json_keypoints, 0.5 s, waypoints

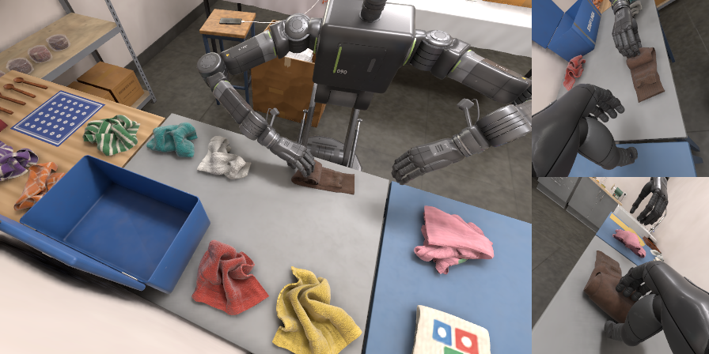R 451 -113 811, 8 39 -92, 19 90 40, 47, tips 15 16 124, 21 78 125, 4 78 125, -12 78 122, -28 80 109. L 478 189 927, 0 0 -100, -26 97 0, 55, tips 14 -12 125, 21 -82 125, 4 -82 126, -13 -82 122, -28 -85 109. Base. Camera 964 -108 1514, -53 -14 -84, -25 97 0
{"right": {"points": [441.6, -159.5, 921.3, 445.1, -142.6, 797.9, 457.7, -82.5, 824.7], "thumb": [15.0, 15.9, 123.9], "index": [21.1, 78.0, 125.3], "middle": [4.4, 77.8, 124.8], "ring": [-12.4, 78.5, 121.6], "little": [-27.6, 80.4, 109.2]}, "left": {"points": [477.6, 189.2, 1046.8, 468.0, 225.6, 926.8, 487.5, 153.0, 926.8], "thumb": [14.4, -11.6, 124.6], "index": [21.2, -81.9, 125.4], "middle": [4.0, -81.8, 125.5], "ring": [-12.5, -82.1, 121.7], "little": [-27.6, -84.6, 109.5]}, "base": [0.0, 0.0, 0.000]}

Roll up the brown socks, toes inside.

{"right": {"points": [442.2, -159.7, 917.0, 445.4, -142.2, 793.6, 458.2, -81.9, 820.9], "thumb": [15.3, 16.5, 123.9], "index": [21.0, 77.8, 125.3], "middle": [3.4, 77.9, 125.8], "ring": [-12.4, 78.7, 121.6], "little": [-27.5, 80.6, 109.1]}, "left": {"points": [477.7, 189.3, 1046.7, 468.0, 225.8, 926.8, 487.6, 153.0, 926.7], "thumb": [14.5, -11.4, 124.6], "index": [21.2, -82.2, 125.4], "middle": [4.1, -81.9, 125.5], "ring": [-12.5, -82.8, 121.7], "little": [-27.6, -84.6, 109.4]}, "base": [0.0, -0.2, 0.000]}
